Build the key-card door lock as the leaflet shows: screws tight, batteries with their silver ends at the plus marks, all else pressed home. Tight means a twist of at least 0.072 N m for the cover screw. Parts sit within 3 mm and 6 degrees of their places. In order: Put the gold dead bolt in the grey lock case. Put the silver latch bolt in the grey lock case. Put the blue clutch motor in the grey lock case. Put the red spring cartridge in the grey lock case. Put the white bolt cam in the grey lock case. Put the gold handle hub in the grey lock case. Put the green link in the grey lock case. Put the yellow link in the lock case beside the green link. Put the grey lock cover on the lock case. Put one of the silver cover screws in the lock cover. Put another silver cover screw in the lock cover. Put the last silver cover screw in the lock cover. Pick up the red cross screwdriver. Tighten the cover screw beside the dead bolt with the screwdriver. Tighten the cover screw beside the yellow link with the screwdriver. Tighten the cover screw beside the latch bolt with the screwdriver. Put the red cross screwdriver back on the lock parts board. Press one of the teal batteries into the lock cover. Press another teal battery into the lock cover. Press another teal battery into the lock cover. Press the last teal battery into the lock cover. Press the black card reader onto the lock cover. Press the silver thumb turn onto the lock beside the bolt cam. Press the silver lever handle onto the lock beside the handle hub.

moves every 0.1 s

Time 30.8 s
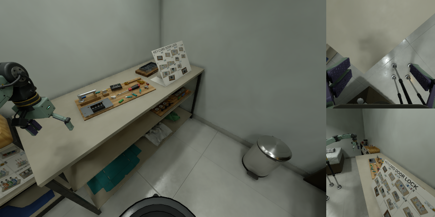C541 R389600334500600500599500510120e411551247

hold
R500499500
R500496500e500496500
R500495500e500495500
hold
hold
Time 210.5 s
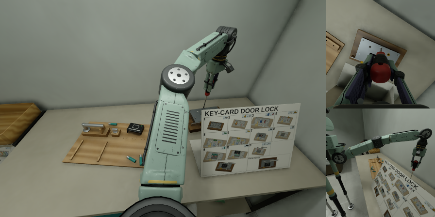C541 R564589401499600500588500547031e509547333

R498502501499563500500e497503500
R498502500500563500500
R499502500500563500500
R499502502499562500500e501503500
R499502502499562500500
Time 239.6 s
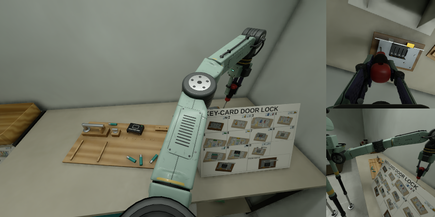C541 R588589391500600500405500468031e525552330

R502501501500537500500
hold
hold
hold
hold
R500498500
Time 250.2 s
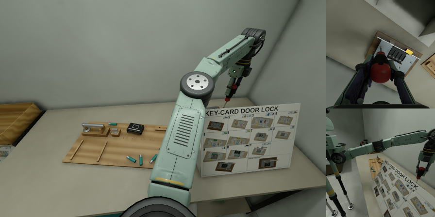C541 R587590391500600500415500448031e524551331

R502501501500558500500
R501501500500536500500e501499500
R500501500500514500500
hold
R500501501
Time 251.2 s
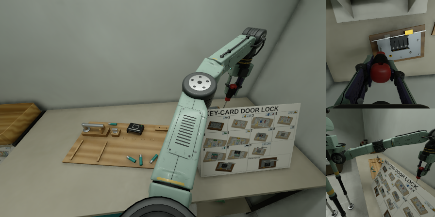C541 R588589391500600500400500499031e526551330

R498498498501452500500
R497499499500440500500e495497502
R498499499500439500500
R499499498500439500500
R499500498500439500500e497497501
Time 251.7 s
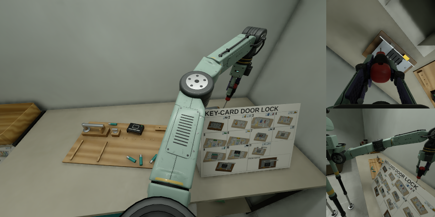C541 R587588390500600500447500415031e523551331

R499500499499438500500
R500499498500439500500
R500500497500438500500e497497501
R500500498500439500500
R501499498500438500500
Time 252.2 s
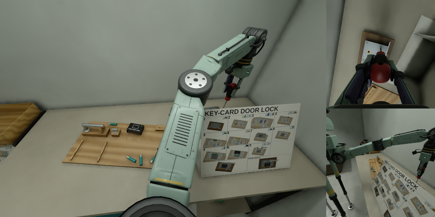C541 R587589389500600500554500416031e522549331

R502500498500439500500e501498499
R502500499500438500500
R502499500500439500500e502496497
R503500500500437500500
R503500500500439500500
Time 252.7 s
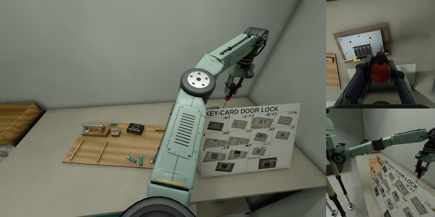C541 R588589389500600500599500512031e523548330

R502500501500439500500e502498498
R501500502500438500500
R501499500501438500500
R501500500501439500500e501498499
R500499503500439500500
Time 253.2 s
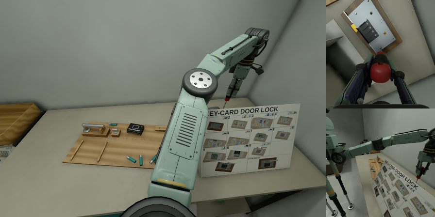C541 R589589389500600500532500595031e524548329

R501500503500443500500
R500503501500462500500e500499500
R500506499501489500500
R500504500500523500500
R500503499500548500500
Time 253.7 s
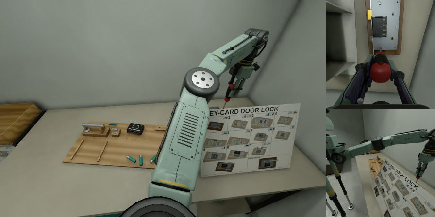C541 R589590390500600500492500600031e525548329

R499502498500560500500e494501503
R499502498500563500500
R499502500499562500500e497501501
R498502499500561500500
R498502499500562500500
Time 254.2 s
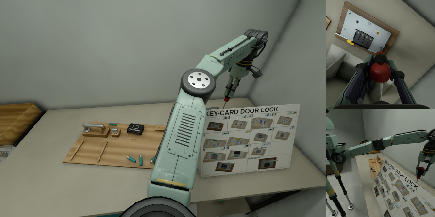C541 R588590389500600500585500553031e522549330

R498502500500563500500e498503501
R498502502499563500500
R498502501500562500500
R498502501500562500500e497501502
R499502502500562500500
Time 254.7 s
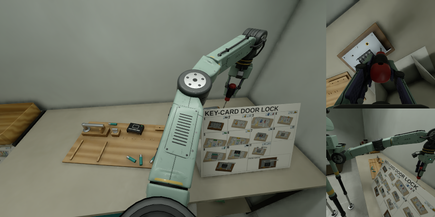C541 R587590389500600500584500445031e521550331

R499502502500561500500
R499502502500561500500e501502500
R500502502500562500500
R500502502500562500500
R501502503500562500500e503502499
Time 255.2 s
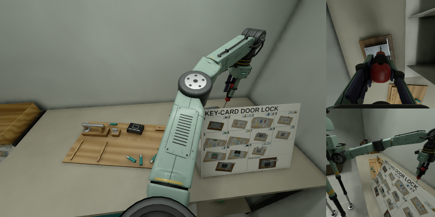C541 R587590390500600500488500401031e522551331

R501502502500562500500
R501502502500562500500
R501501500501561500500
R502501501500563500500e503500499
R502501501500557500500
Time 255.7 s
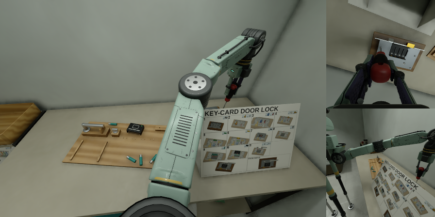C541 R588590391500600500405500468031e524552331

R502501501500537501500
R501501500
R500501501500502500500
hold
hold
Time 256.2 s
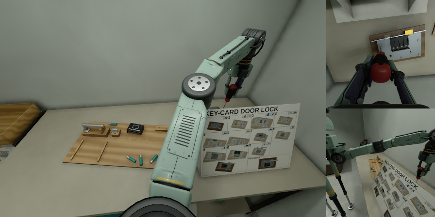C541 R588590391500600499400500501031e525552330

R500498500
R499496499501496500500
R499496499501475500500
R498497500500452500500e499497499
R498499500499440500500
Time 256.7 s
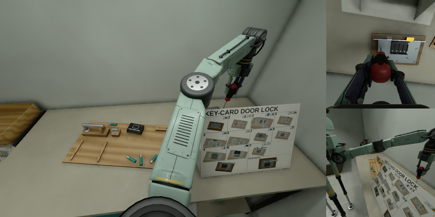C541 R587589391500600500406500466031e524551330

R499500499500440500500
R499500498500439500500e496497501
R499500498500438500500
R499499498500439500500
R500500497500439500500e497498500
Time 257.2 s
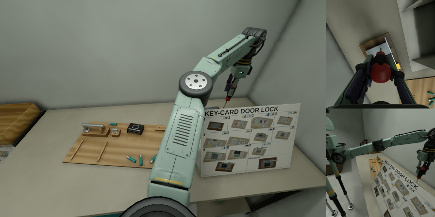C541 R587589390500600500488500401031e523551331

R500500497500438500500
R500499498500437500500
R501499500499439500500e500496499
R501500500499438500500
R502500499500438500500
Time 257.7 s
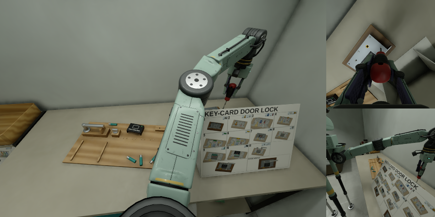C541 R587589389500600499585500447031e522550330

R502501498501438500500e499498499
R502499500500438500500
R502499500500439500500
R502500500500439500500e502497498
R501500501500440500500
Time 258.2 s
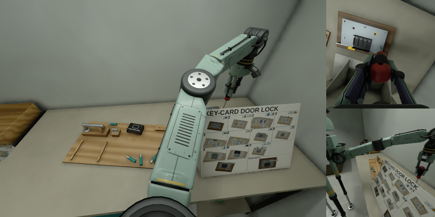C541 R588589389500600500585500553031e523548330

R501499502500438500500
R501500502500437500500e503498498
R501500501501439500500
R500499501501442500500
R500503501500462500500
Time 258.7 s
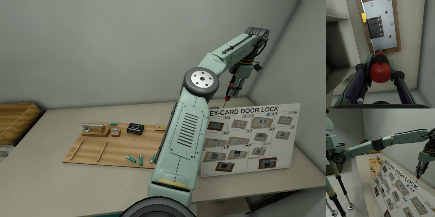C541 R589589390500600500491500600031e524547329

R500506502499489500500
R500505499500522500500
R500503498501548500500e494499502
R500502499500561500500
R499502500499563500500
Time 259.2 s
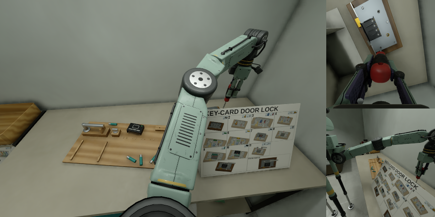C541 R589590390500600500534500594031e524548330

R499502499500563500500e495501501
R499502499500561500500
R498502499500562500500
R498502500500563500500e495502502
R498502500500562500500
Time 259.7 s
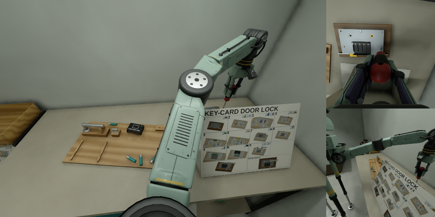C541 R588590389500600500600500510031e522549330

R498502501500562500500
R498502501500562500500e498502501
R498502501500561500500
R499502502500562500500
R499502502500562500500e501502501
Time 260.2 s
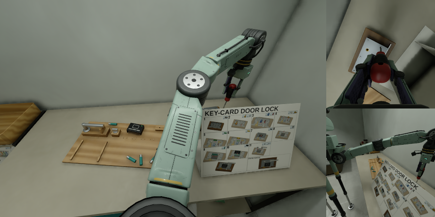C541 R587590390500600500553500415031e521551331

R499502502500562500500
R500502502500563500500
R502502502500563501500e505502498
R502502502500563501500
R501502502500562500500
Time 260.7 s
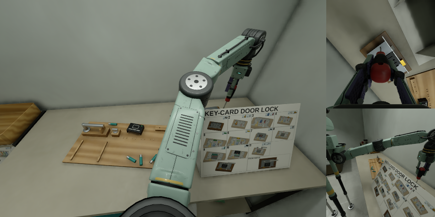C541 R587590391500600500446500416031e523551331

R501502501500563500500
R502501501500562500500e502500498
R502501501500557500500
R501501501500537500500
R500501501500513500500
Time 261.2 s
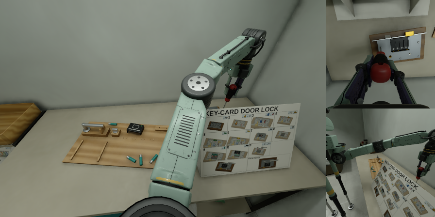C541 R588590391500600500400500498031e525552330

R500501501500503500500
hold
R500501500
hold
hold
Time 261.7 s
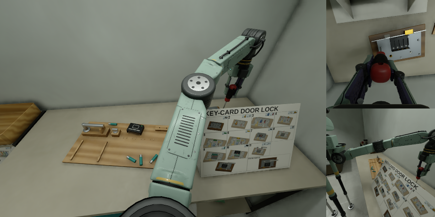C541 R588590391500600500400500501031e525552330

R500498500
R499496499501495500500
R498496499501474500500
R498497500500452500500e500497500
R499499500499442500500
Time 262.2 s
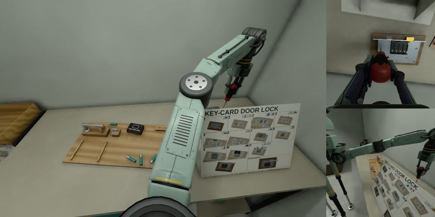C541 R587589391500600500406500466031e524551331

R499500498500439500500e498497500
R498500498500439500500
R499499498500439500500
R500499499499438500500e499496499
R500500497500438500500
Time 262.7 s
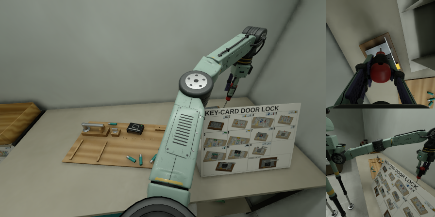C541 R587589390500600500490500401031e523550330

R500499498500439500500
R500500498500438500500
R501500499499438500500e501497498
R501500498500438500500
R501499499500438500500
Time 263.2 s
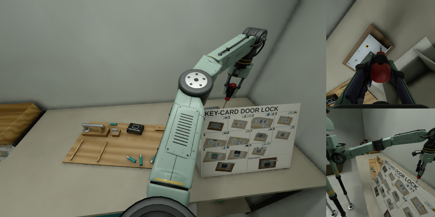C541 R587589389500600500585500447031e522549330

R502500500500438500500e501499498
R503501500500438500500
R502500500500439500500
R502500500500438500500e502497498
R502499501500438500500
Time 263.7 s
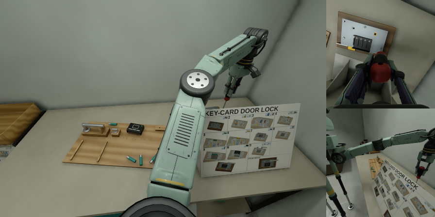C541 R588589389500600500585500553031e523549330

R502499502500438500500
R501500502500439500500e503497497
R500500502500438500500
R500499501501443500500
R500503501500462500500
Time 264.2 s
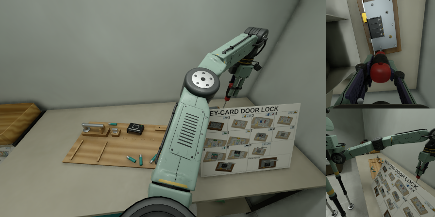C541 R589589390500600500490500600031e525547329

R500506500500490500500
R500505499500522500500
R500503499500548500500e497500501
R499502498500559500500
R499502498500561500500
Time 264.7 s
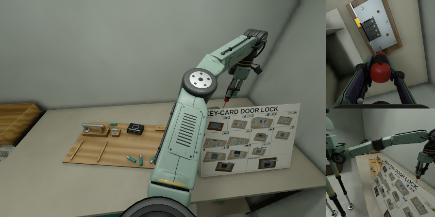C541 R589590389500600500534500594031e523548330

R498502499500562500500
R498502500499563500500e499502501
R498502499500562500500
R499502499500561501500
R499502500500563501500e501503501
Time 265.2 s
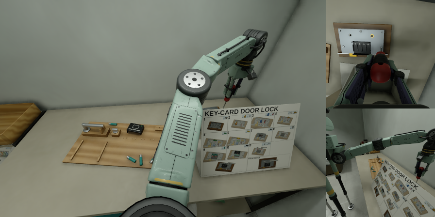C541 R588590389500600500599500511031e521550331

R498502502499563500500
R498502501500562500500
R498502501500562500500e499502502
R498502502500563500500
R499502502500563500500e502501501
